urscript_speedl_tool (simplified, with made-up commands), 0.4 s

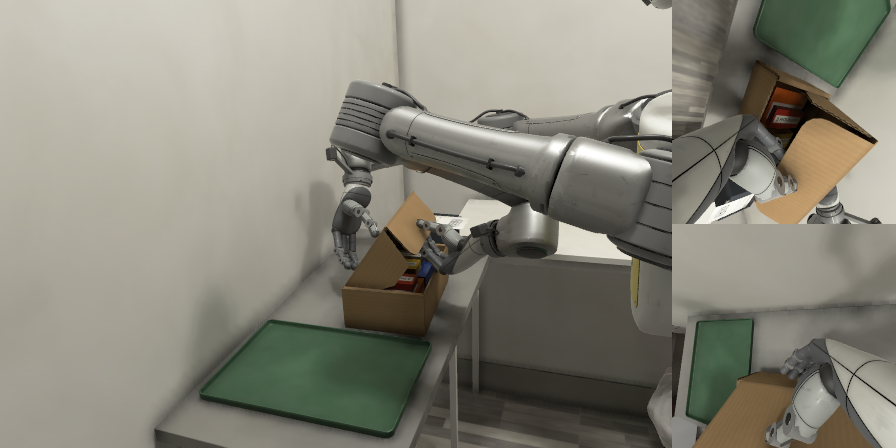R 11 446 1069, 29 41 -86, -55 81 20, 75, tips 11 6 134, 25 97 136, 6 98 135, -11 99 131. L 128 409 1024, -59 -25 76, 27 -96 -10, 6, tips 16 -33 135, 25 -53 135, 7 -57 136, -10 -62 133. Base. Camera 565, -3 34 94, 100 9 0

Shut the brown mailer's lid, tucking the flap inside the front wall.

right: speedl(in_tool([-0.003, -0.001, 0.004, -0.05, 0.01, -0.05]), a=5)
right: rq_move(61)
right: set_thumb([0.001, -0.006, -0.002])
right: set_index([0.000, 0.003, 0.000])
right: set_middle([0.000, 0.000, 0.000])
right: set_ring([0.000, 0.003, 0.000])
left: speedl(in_tool([-0.005, -0.026, -0.017, 0.72, 0.00, -0.42]), a=5)
left: rq_move(203)
left: set_thumb([-0.003, 0.020, -0.004])
left: set_index([0.000, -0.035, 0.000])
left: set_middle([0.000, -0.029, -0.003])
left: set_ring([-0.002, -0.031, -0.004])
set_base([0.000, 0.000, 0.000])
